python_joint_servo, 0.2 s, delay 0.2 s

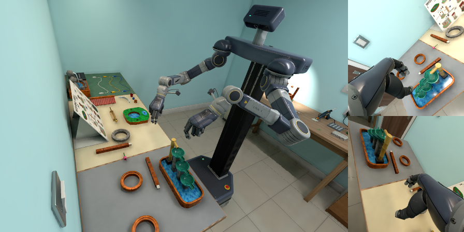R joints 45 49 -74 83 55 -61 -14, 553 -139 175, 0 0 -100, 75 66 0, 80, tips 15 -1 124, 24 94 125, 6 94 125, -10 40 66, -22 39 59. L joints 53 71 -72 98 55 -76 27, 554 220 324, 1 0 -100, -98 19 -1, 35, tips 15 -22 125, 23 -71 125, 6 -72 126, -10 -40 66, -22 -39 59. Torso joints 691. Base. Camera 977 646 789, -48 -69 -55, -86 49 14
right.servo_j([0.791, 0.848, -1.284, 1.455, 0.963, -1.069, -0.248])
right.gripper.move(0.080)
right.move_thumb(0.015, -0.001, 0.124)
right.move_index(0.024, 0.094, 0.125)
right.move_middle(0.006, 0.094, 0.125)
right.move_ring(-0.010, 0.040, 0.066)
right.move_little(-0.022, 0.039, 0.059)
left.servo_j([0.930, 1.237, -1.263, 1.710, 0.965, -1.321, 0.473])
left.gripper.move(0.035)
left.move_thumb(0.015, -0.022, 0.125)
left.move_index(0.023, -0.071, 0.125)
left.move_middle(0.006, -0.072, 0.126)
left.move_ring(-0.010, -0.040, 0.066)
left.move_little(-0.022, -0.039, 0.059)
torso.move(0.691)
base.move(0.000, 0.000, 0.000)

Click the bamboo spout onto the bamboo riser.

finish()
